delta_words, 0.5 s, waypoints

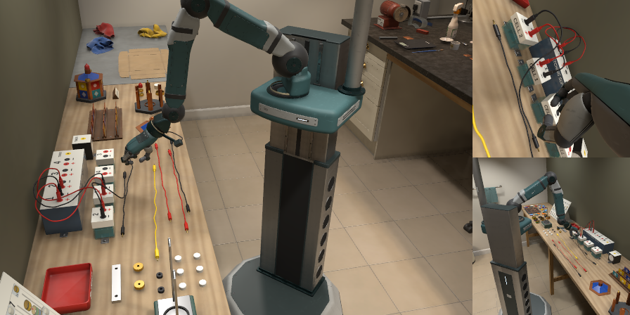R -336 830 1374, -24 93 29, -85 -6 -53, 10, tips 17 29 106, 18 65 108, 6 43 74. Base. Camera 947, 1 50 86, 100 -1 0

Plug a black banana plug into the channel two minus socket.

R left 39 down 88 away 135 tipnear 12 cw 29 tipright 7 close 1t499500500i500500500m500500500 B500500500
